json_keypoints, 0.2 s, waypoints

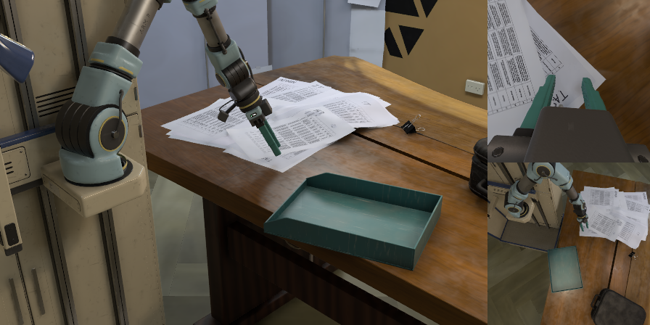R 686 -121 793, 34 -30 -89, -66 -75 0, 38. Camera -365 -1265 1520, 57 69 -44, 76 -65 -4
{"arm": {"points": [645.1, -85.2, 900.0, 705.5, -99.4, 793.2, 667.0, -142.9, 793.1]}}

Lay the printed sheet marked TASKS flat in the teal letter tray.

{"arm": {"points": [645.8, -85.3, 894.7, 707.2, -101.1, 788.8, 668.9, -144.7, 789.0]}}
